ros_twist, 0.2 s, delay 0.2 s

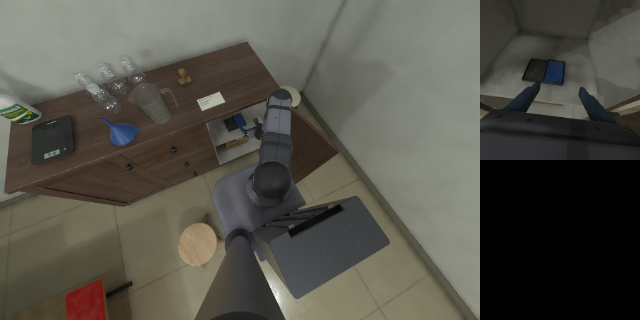R 539 -186 493, 76 1 -65, 0 -100 -2, 100. Camera -8 125 1431, 34 -15 -93, -41 -91 0

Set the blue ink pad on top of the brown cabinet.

twist: {linear: {x: 0.163, y: 0.038, z: -0.046}, angular: {x: -0.03, y: -0.06, z: -0.04}}
gripper: {position: 0.100}
